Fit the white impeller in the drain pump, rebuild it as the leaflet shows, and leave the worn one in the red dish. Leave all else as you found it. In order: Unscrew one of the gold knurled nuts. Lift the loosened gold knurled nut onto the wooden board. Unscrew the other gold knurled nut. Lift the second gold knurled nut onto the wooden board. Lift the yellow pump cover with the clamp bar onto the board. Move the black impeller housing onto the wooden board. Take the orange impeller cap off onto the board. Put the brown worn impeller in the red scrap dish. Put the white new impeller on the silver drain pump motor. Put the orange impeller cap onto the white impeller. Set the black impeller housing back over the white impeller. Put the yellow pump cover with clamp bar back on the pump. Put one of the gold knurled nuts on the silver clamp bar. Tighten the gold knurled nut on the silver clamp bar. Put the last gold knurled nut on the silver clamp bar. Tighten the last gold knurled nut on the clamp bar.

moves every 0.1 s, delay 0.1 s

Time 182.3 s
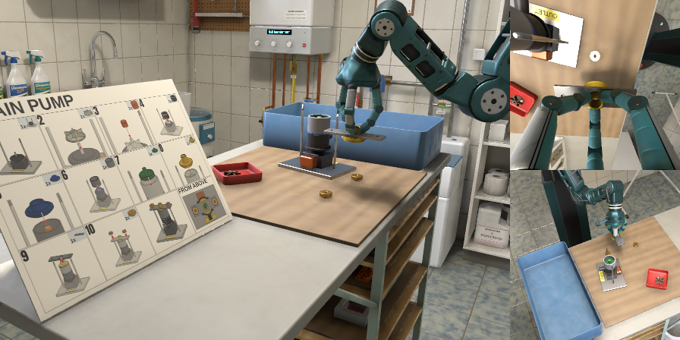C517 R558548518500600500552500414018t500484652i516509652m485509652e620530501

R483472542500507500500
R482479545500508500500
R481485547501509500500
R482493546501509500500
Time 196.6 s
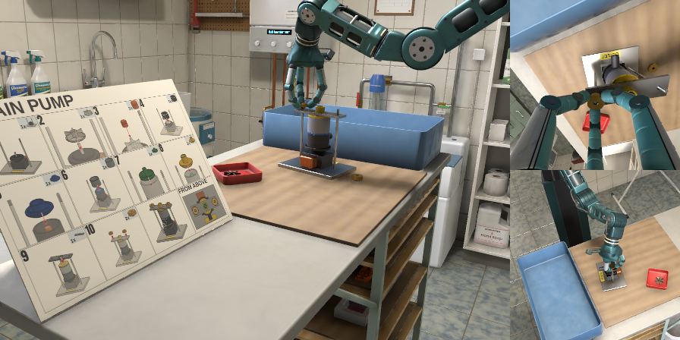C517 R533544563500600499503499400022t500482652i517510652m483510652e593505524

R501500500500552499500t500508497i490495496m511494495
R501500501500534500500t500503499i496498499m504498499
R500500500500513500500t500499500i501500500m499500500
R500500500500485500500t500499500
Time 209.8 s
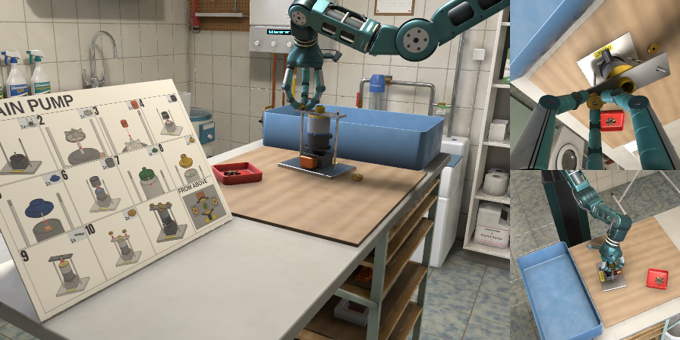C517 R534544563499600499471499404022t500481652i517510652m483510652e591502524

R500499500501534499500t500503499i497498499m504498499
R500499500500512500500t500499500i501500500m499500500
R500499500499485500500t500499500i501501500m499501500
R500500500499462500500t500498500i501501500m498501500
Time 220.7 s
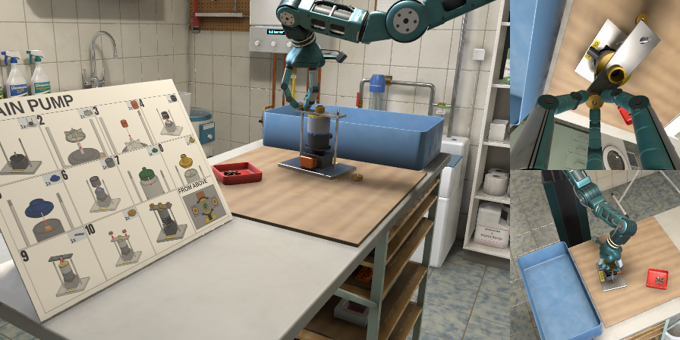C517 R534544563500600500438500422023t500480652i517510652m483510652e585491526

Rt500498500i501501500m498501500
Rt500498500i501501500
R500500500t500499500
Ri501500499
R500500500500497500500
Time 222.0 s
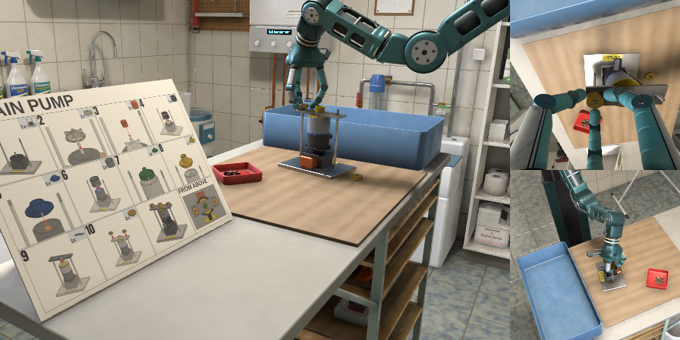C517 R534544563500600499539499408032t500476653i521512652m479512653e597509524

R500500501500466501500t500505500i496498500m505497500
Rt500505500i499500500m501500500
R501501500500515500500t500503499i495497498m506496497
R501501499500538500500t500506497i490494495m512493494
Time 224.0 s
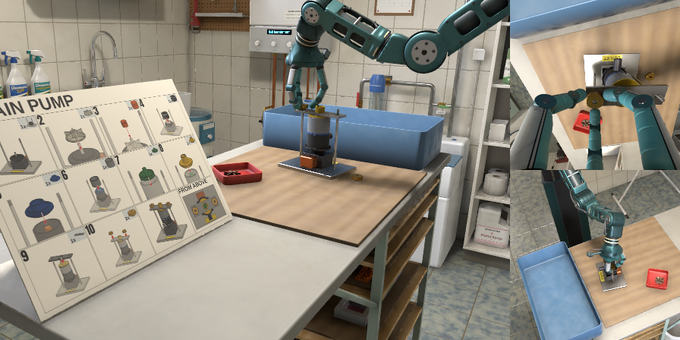C517 R534544563501600499538499408030t500476653i520512652m480512653e597509524

R500500501500466501500t500501500i499500500m502499499
R500500500500488500500t500504498i494497497m508496496
R501500500500516500500t500508496i489494494m513493493
R501500500500538500500t500511495i486492493m516491492
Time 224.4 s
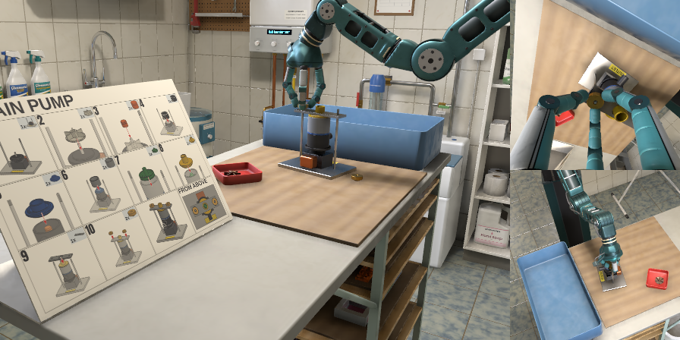C517 R533544563500600500578500438024t500480653i518510653m482510653e602513526

R500500500500551500500
R500500500500556500500
R500499500500559500500
R500499500500559499500
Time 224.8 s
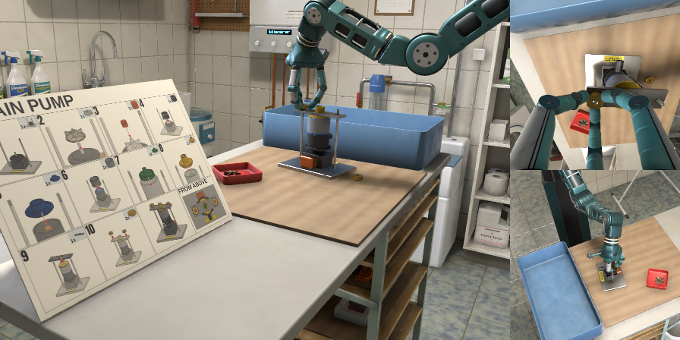C517 R534544563500600499524500403022t500481652i517510652m483510653e596508523

R500500500500557499500
R500499500500552500500t500507497i490495495m511494494
R500499500501535500500t500502499i497498498m504498498
R500499500500512500500t500499500i501500500m499500500
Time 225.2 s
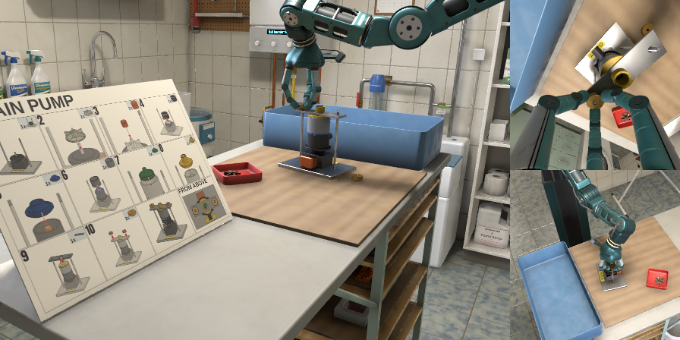C517 R534544563500600500446499416022t500481652i517510652m483510653e586494526

R500499500500484500500t500499500m499501500
R500500500500462500500t500498500i501501500m498501500
R500500499500448500500t500498500i501501500m498501500
R501500500500443500500t500497500i503501500m497502500
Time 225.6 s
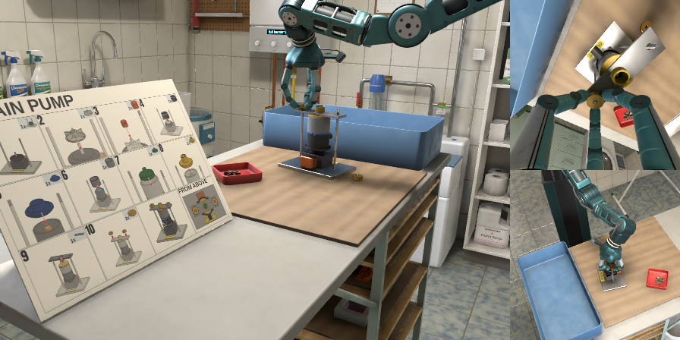C517 R533544563500600500458500409026t500479652i519511652m482511653e587497525

R501500501500442500500m498501500
R501501501500442500500t500503500i498499500m504498499
R501501501500444500500t500505500i496498500m505497500
R501500500500448501500m505497500
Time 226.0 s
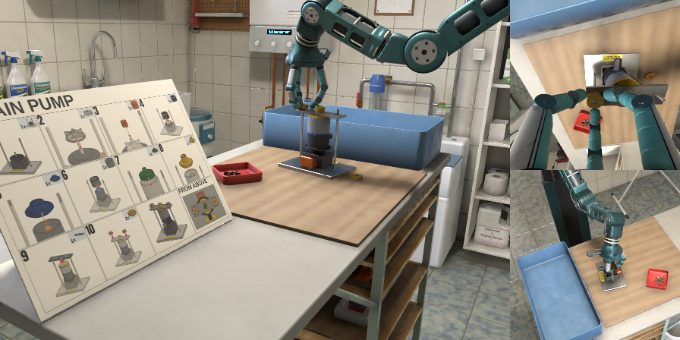C517 R533544563501600499538499408030t500477652i521512652m480512653e597509524

R500499500500466501500t500499500i496498500m500500499
R501500500500487501500t500503498i496498498m505497497
R501500500500515500500t500508497i491495496m510494495
R500501500500538500500i491495495m511494495
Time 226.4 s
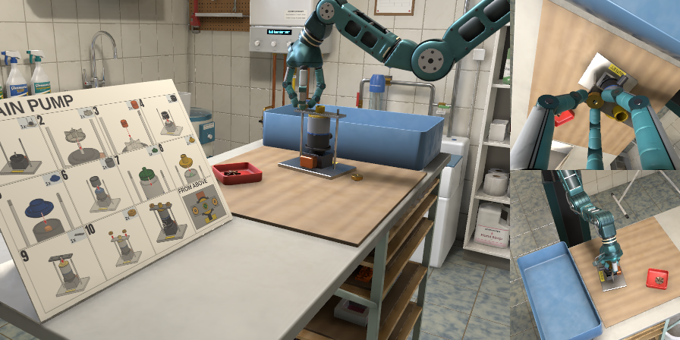C517 R534544563500600500578500438025t500479652i518510653m482510652e602513526

R500500500500551500500t500508497
R500500500500557500500i491495495
R500500500500559499500t500509496i490494495m512493494
R500500500500559499500t500510495i489494494m513492493
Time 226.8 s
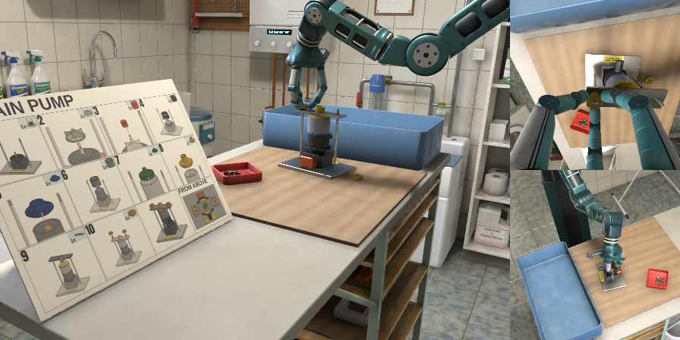C517 R534544563500600500524500403022t500480652i517510652m483510652e596508523

R500500500500556500500i488493494m514492493
R500499500500552500500t500508497i491495496m511494495
R500499500500535500500t500502500i497498499m504498499
R500499500500516499500t500499500i501500500m499500500
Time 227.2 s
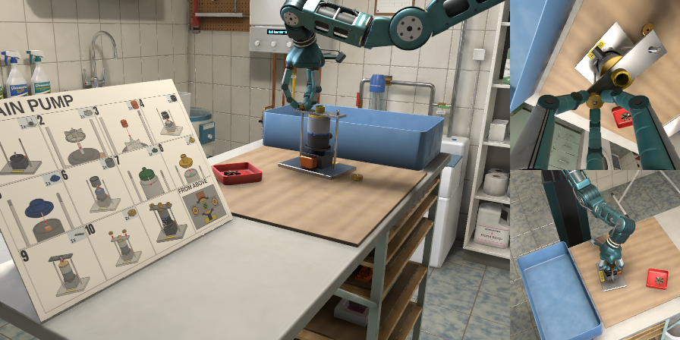C517 R534544563499600500446499416022t500480652i517510652m483510652e586494526

Rt500499500i501501500m499501500
R500500500500501500500t500498500i501501500m498501500
Rt500498500i502501500m498501500
Rt500497500m498501500
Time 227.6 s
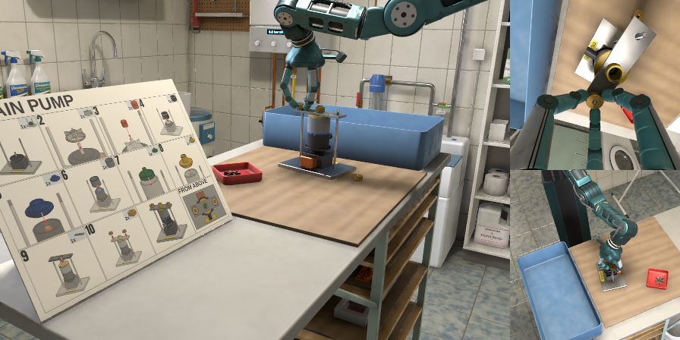C517 R534544563500600500434500425027t500478652i519511652m481511653e584489527

Ri502501500m498501500
R500500500500496500500i502501500m498501500
R500500500500480500500t500499500
R500500500500461500500
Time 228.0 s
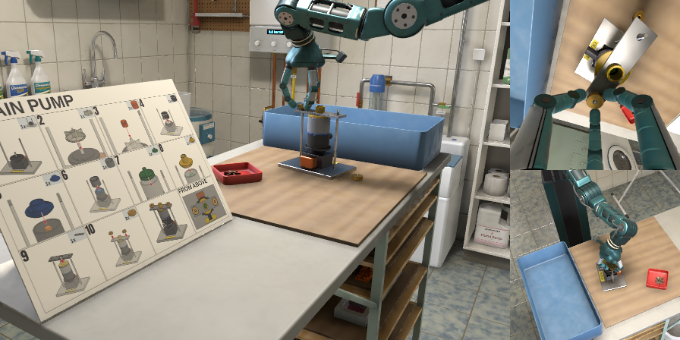C517 R533544563500600500438500421032t500475652i521512652m479512653e584490526

R501500500500449500500
R501500500500444500500
R501500500500442500500
R501500500500441501500t500503500i498499500m503498500
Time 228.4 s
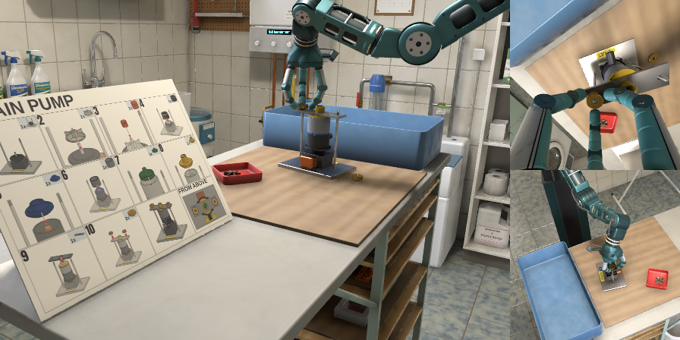C517 R533544563500600499507499400033t500475652i521512652m478512653e592504523

R501501501500443501500t500505500i496498500m505497500
R501501501500448500500t500505500
R500500501500465500500t500505500i496498500m505497500
R500500501500487501500t500499500i496497500m501500500
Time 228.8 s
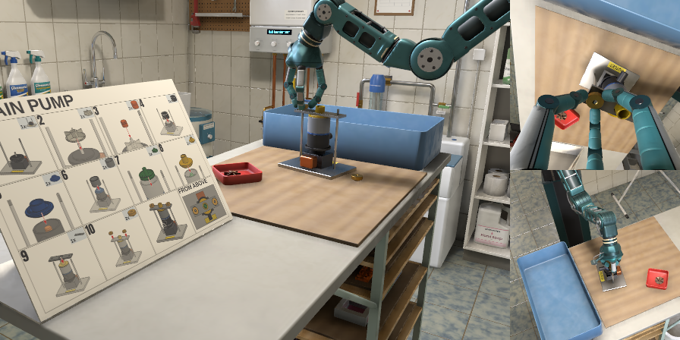C517 R534544563501600500575499434026t500479653i519511653m482510653e601512525

R501500500500516500500t500504498i495497498m506497497
R501500500500538500500t500507496i491495495m511494494
R500500499500552500500t500509496i491495495m512493494
R500500500500557500500t500509496i490494494m512493494
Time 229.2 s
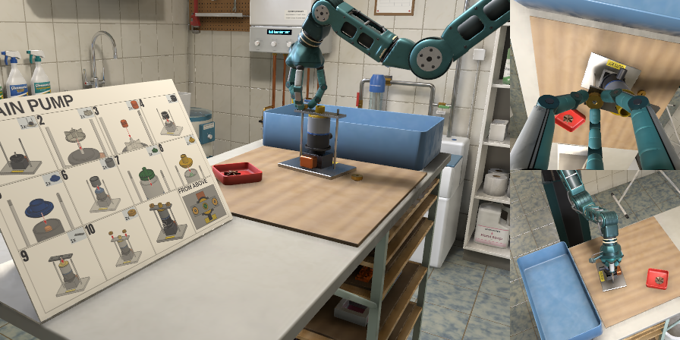C517 R534544563500600499553500415023t500480652i517510652m483510652e600512524

R500499500500558499500t500510496i489493494m513492493
R500499500500558499500t500510496i488493494m514492493
R499499500501557499500
R500499500501552500500t500508497i491495496m511494495
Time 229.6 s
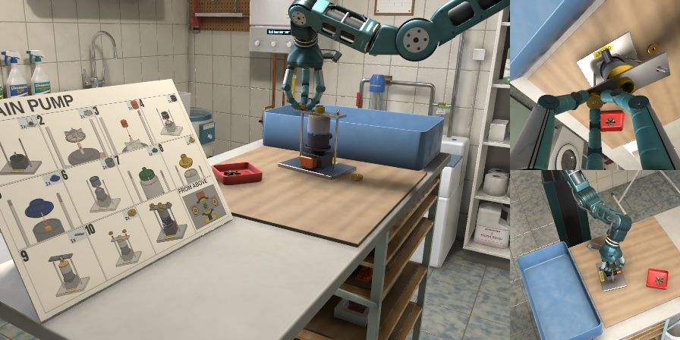C517 R534544563500600499472499404022t500481652i516510652m483510652e591502524

R500499500501535500500t500502499i497498499m503498499
R500499500500513500500t500499500i501500500m499500500
R500499500499485500500t500499500m499501500
R500500500499462500500t500498500i501501500m498501500
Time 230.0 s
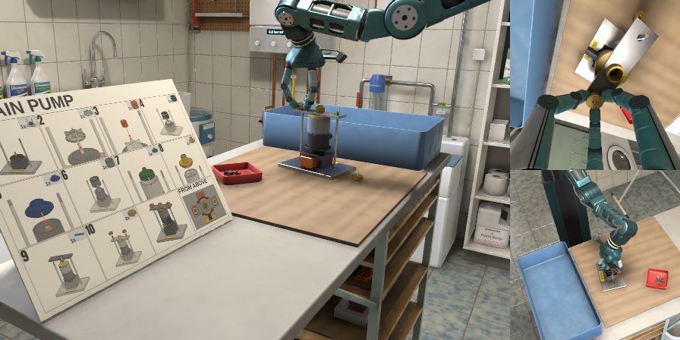C517 R534544563500600500438500421025t500479652i518510652m482510653e584491526

R500500500500448500500t500498500i502501500m498501500
R500500500501443500500t500497500m498501500
R501500500501442500500i502501499
R501500500500442500500t500503500i498499500m503498500
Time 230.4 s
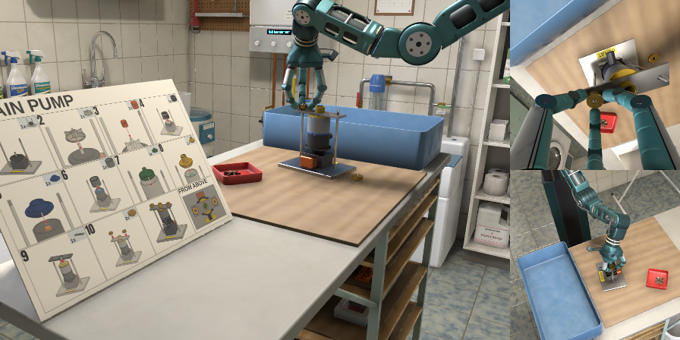C517 R533544563500600500508500400030t500476652i520511652m480512653e592504523

R501500501500443500500t500505500i496498500m505497500
R501500502500448501500
R501501501500466501500t500499500i499499500m505497500
R500501500500487500500t500504499i495497498m506496497
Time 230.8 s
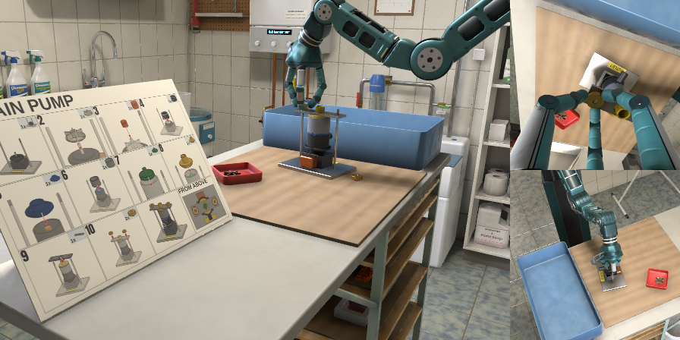C517 R534544563500600500575500434025t500479653i518511653m482510654e601512525

R500501500499515500500t500508497i490494495m512493494
R500501501499538500500t500512495i486492493m515491491
R500500501500552500500t500510496i488493494m513492493
R500500500500557499500t500508497i490494495m511493494
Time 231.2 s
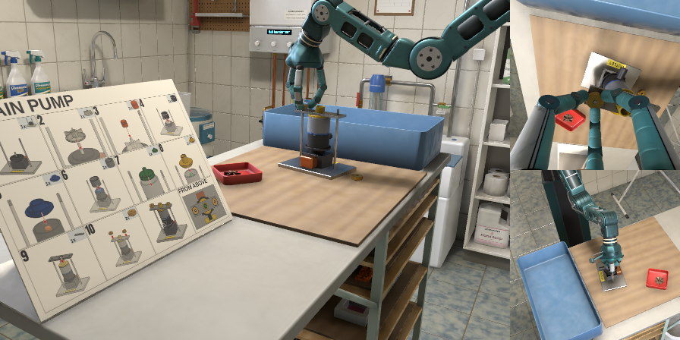C517 R533544563500600499553499415022t500480652i517510652m484509653e600512525

R500500500500559499500t500509496i489493494m513493493
R500500500501559500500t500510495i487493493m514492492
R500500500501557500500
R500499500500552499500t500508497i491495496m511494495
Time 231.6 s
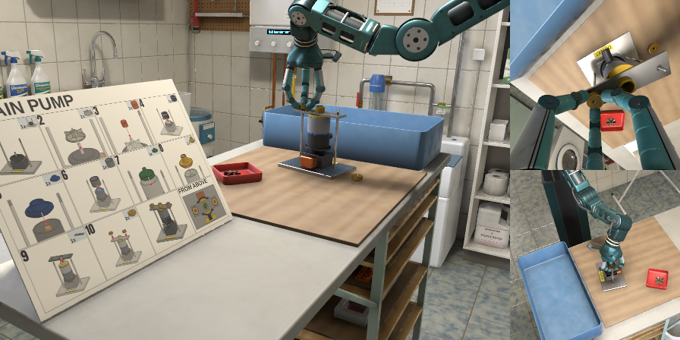C517 R533544563499600500472500404022t500480652i517510652m484509653e591502524

R501499500500535499500t500503500i497498499m504498499
R501499500500512500500t500499500i501500500m499500500
R500500500500484500500t500499500i501501500m499501500
R501500500500462500500t500498500i501501500m499501500
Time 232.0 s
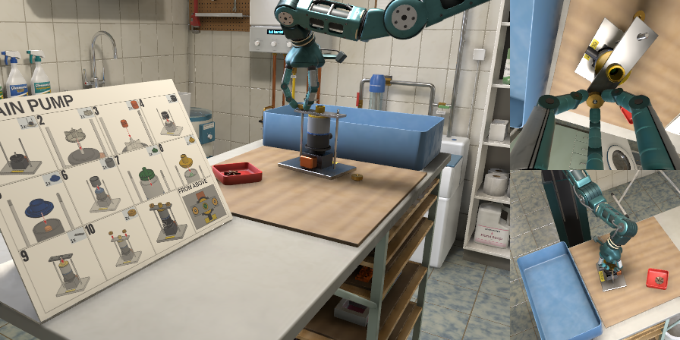C517 R533544563500600500438500421025t500479653i518511652m482510653e584491526

R501500500500449500500t500498500i502501500m498501500
R500500500500443500500t500497499i503501499m497502499
R500501500500441500500i502501499
R501500501500442501500t500503500i498499500m504498499
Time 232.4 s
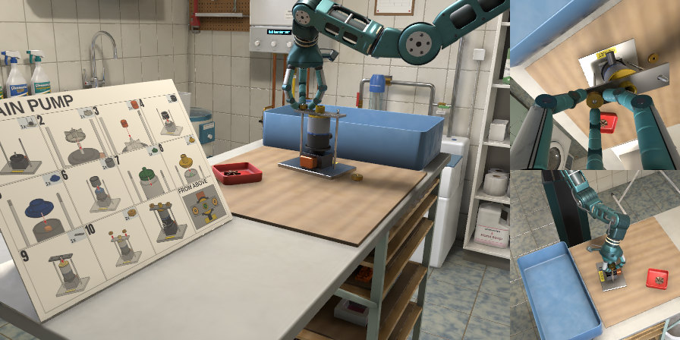C517 R533544563500600500508499400030t500476652i521512652m480512653e592504523

R501500501500443501500
R501500501500448501500m504498500
R501500501500465500500t500505500i496498500m499500500
R501500501500487500500t500501500i496498500
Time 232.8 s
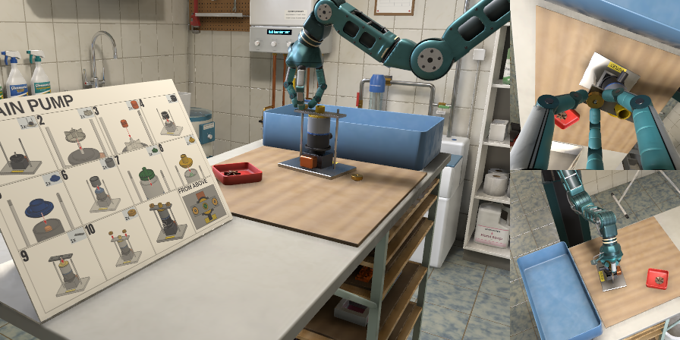C517 R534544563500600500575500434025t500479653i519511652m482510653e601512525

R500500500500515500500i499500500m501499500
R500501499500538500500t500504498i496498498m508495497
R500500499500552500500t500508497i492496496m512493495
R500500499500557500500t500510495i489494494m513492493
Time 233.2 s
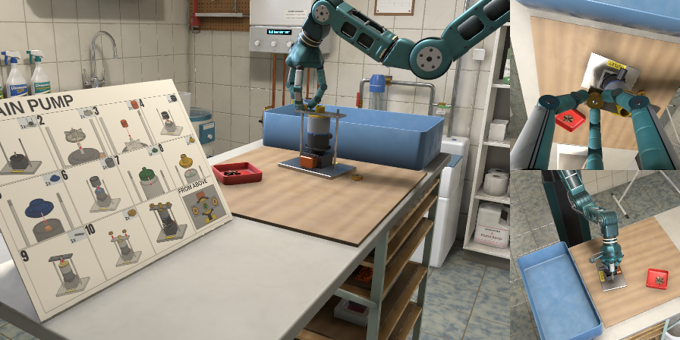C517 R534544563500600500552500415024t500480653i517510652m483510653e600512524

R500500500500558500500t500511495i488493494m513492493
R500499500500558499500t500511495i488493494m514492493
R500499500500557499500
R500499500501552499500t500508497i491495496m510494495
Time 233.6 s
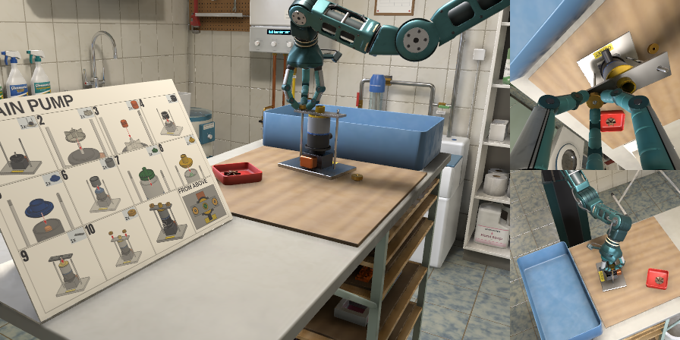C517 R534544563500600499472499404022t500481652i517510652m483510652e591502524

R500499500501534500500t500503499i497498499m504498499
R500499500500516500500t500499500i501500500m499500500
Rt500499500m499501500
R500499500500501500500t500498500i501501500m498501500
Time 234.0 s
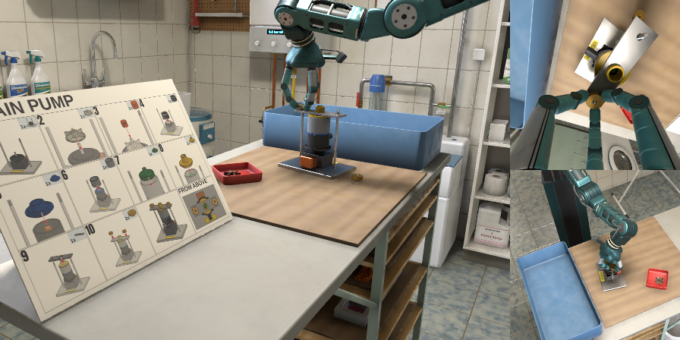C517 R534544563500600500435500424025t500479652i518510652m482510653e584490526

R500500500t500498499i502501499m498501499
Rt500497499i503502499m498501499
Rt500498500i502501500
Rt500497501i503501501m497502501
hold
R500497500
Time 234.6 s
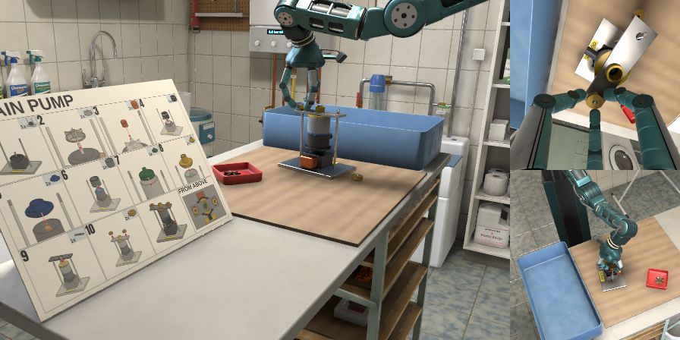C517 R534544563500600500435500424033t500475652i521512652m478512652e584490526

R500487500
R500477500500499500500t500499500i501501500
R501477499500494500500
R503483497500488500500
